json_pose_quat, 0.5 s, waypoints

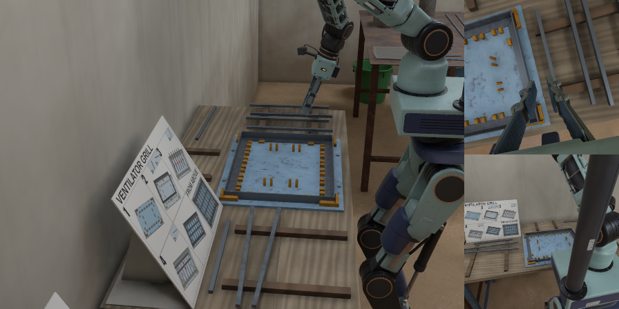R 349 -179 105, 32 0 -95, 0 -100 0, 23. Base. Camera 334 1696 860, 12 -89 -45, -99 -13 -2
{"arm": {"position": [0.349, -0.179, 0.105], "rotation": [0.001, -0.987, -0.001, -0.161], "gripper": 0.023}, "base": [0.000, 0.000, 0.000]}

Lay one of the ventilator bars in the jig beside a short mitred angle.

{"arm": {"position": [0.327, -0.208, 0.109], "rotation": [-0.001, -0.987, 0.000, -0.159]}}
